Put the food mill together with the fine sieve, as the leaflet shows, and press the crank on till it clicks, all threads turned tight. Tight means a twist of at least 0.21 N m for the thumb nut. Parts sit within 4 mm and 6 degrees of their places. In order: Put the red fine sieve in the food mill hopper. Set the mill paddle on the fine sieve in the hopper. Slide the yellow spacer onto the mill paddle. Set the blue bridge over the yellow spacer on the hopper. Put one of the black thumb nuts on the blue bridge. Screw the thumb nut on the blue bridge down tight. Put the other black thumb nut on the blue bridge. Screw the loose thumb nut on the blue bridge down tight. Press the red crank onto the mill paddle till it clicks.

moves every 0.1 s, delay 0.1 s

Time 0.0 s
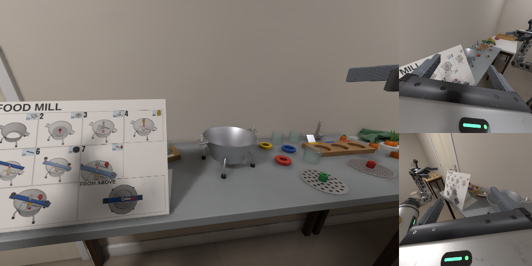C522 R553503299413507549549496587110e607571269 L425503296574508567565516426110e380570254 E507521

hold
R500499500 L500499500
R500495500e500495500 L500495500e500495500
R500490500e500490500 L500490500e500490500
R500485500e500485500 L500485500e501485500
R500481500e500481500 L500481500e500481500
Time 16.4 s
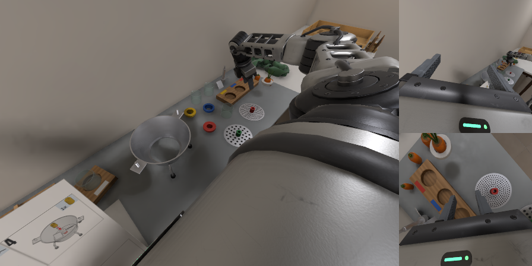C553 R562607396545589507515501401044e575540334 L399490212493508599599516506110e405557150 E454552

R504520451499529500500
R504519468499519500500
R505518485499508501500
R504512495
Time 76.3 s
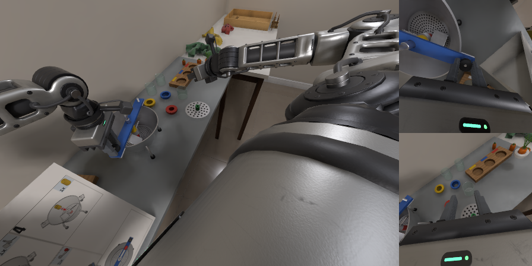C553 R494584389448558563578500563040e586531327 L437596305500600500501500400027e406531241 E454552

L499501500500555499500
L499501500500556500500e499497500
L499501500500556500500
L499501500500555500500
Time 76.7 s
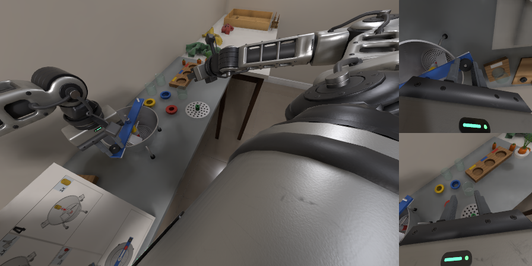C553 R494584389448558563578500563040e586531327 L437596305500600500420500440027e406530241 E454552

L499501500500555500500
L499501500500551500500
L499501500500532500500
L499501500500512500500
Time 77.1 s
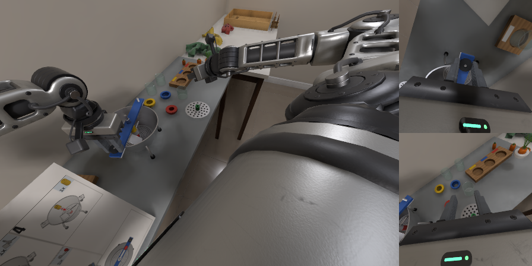C553 R494584389448558563578500563040e586531327 L437596305500600500400500505027e405531241 E454552

hold
hold
L500501500500500500511
hold
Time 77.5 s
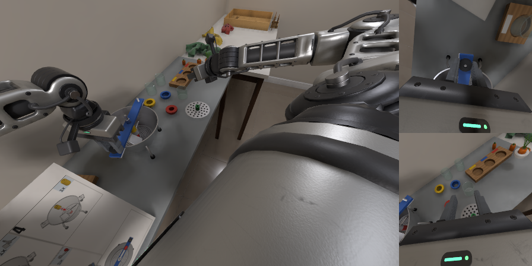C553 R494584389448558563578500563040e586531327 L437596305500600500401500516027e405531241 E454552

hold
hold
L500499500500496500500
L500500501500476500500
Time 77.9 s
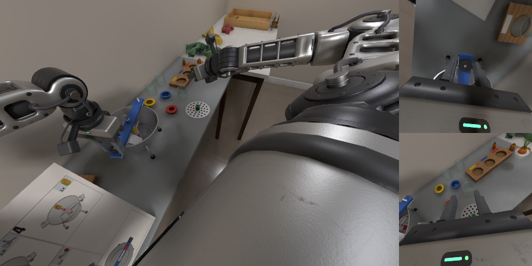C553 R494584389449558563578500563040e586531327 L437596305500600500401500516038e406531241 E454552

L500500501500456500500
L500500500500446500500
L500500500500444500500
L500500500500444500500
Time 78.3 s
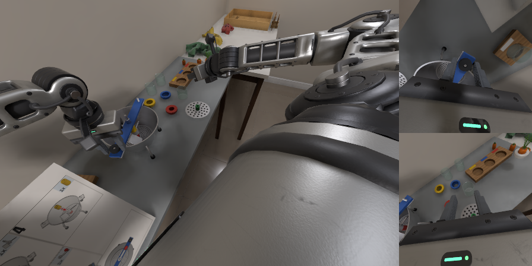C553 R494584389449558563578500563040e586531327 L437596305500600500407500462038e406531241 E454552

L500500500500444500500
L500500500500444500500
L500500500500444500500
L500500500500444500500
